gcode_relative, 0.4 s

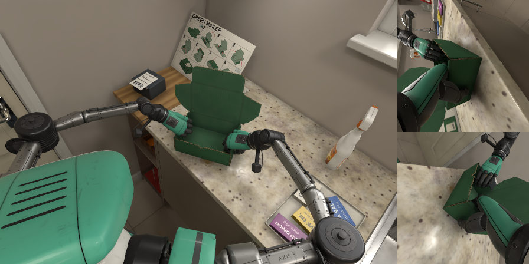R 531 -289 948, 32 -7 -95, 18 98 -1, 5, tips 16 42 124, 21 62 125, 4 63 125, -12 63 121, -28 63 110. L 602 -72 944, 60 -21 -77, 43 90 8, 3, tips 17 -37 124, 23 -58 126, 4 -53 124, -13 -49 120, -27 -52 109. Base. Camera -49 -207 1708, 65 7 -76, 17 -98 5

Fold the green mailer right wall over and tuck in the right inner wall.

T1 G91 G1 X3.4 Y-1.2 Z1.2 A-2.3 B-7.5 C0.7 S0.0
T2 G91 G1 X0.0 Y0.0 Z0.0 A0.0 B0.0 C0.0 S0.0
